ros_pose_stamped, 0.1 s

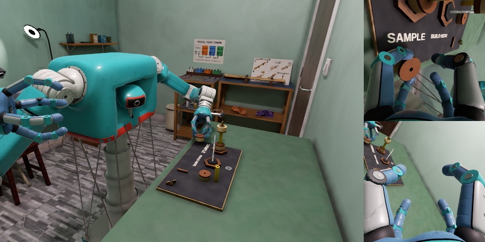R 237 -442 328, 72 69 -7, 69 -72 -1, 76, tips 0 -45 123, 44 0 123, 0 44 123, -44 0 123. L 378 105 70, 9 -73 -68, 76 -39 52, 43, tips 0 24 122, 32 0 123, 0 -32 123, -23 0 121. Base. Camera 602 -717 469, -33 87 -37, 93 37 3
right_pose: {position: {x: 0.2367, y: -0.4418, z: 0.3284}, orientation: {x: -0.680, y: -0.270, z: -0.632, w: 0.255}}
right_gripper: {position: 0.0759}
right_thumb: {thumb_x: 0.0000, thumb_y: -0.0450, thumb_z: 0.1233}
right_index: {index_x: 0.0443, index_y: 0.0000, index_z: 0.1230}
right_middle: {middle_x: 0.0000, middle_y: 0.0443, middle_z: 0.1230}
right_ring: {ring_x: -0.0443, ring_y: 0.0000, ring_z: 0.1230}
left_pose: {position: {x: 0.3779, y: 0.1046, z: 0.0700}, orientation: {x: 0.822, y: 0.404, z: -0.129, w: 0.379}}
left_gripper: {position: 0.0430}
left_thumb: {thumb_x: 0.0000, thumb_y: 0.0241, thumb_z: 0.1217}
left_index: {index_x: 0.0323, index_y: 0.0000, index_z: 0.1233}
left_middle: {middle_x: 0.0000, middle_y: -0.0324, middle_z: 0.1233}
left_ring: {ring_x: -0.0228, ring_y: 0.0000, ring_z: 0.1212}
base: {forward: 0.0000, left: 0.0000, turn_left: 0.000}

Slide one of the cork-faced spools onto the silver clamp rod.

right_pose: {position: {x: 0.2368, y: -0.4420, z: 0.3283}, orientation: {x: -0.680, y: -0.270, z: -0.632, w: 0.255}}
right_thumb: {thumb_x: 0.0000, thumb_y: -0.0448, thumb_z: 0.1233}
right_index: {index_x: 0.0446, index_y: 0.0000, index_z: 0.1230}
right_middle: {middle_x: 0.0000, middle_y: 0.0446, middle_z: 0.1230}
right_ring: {ring_x: -0.0446, ring_y: 0.0000, ring_z: 0.1230}
left_pose: {position: {x: 0.3843, y: 0.0894, z: 0.1043}, orientation: {x: 0.794, y: 0.480, z: -0.097, w: 0.359}}
left_gripper: {position: 0.0274}
left_thumb: {thumb_x: 0.0000, thumb_y: 0.0228, thumb_z: 0.1212}
left_index: {index_x: 0.0224, index_y: 0.0000, index_z: 0.1208}
left_middle: {middle_x: 0.0000, middle_y: -0.0225, middle_z: 0.1208}
left_ring: {ring_x: -0.0208, ring_y: 0.0000, ring_z: 0.1202}
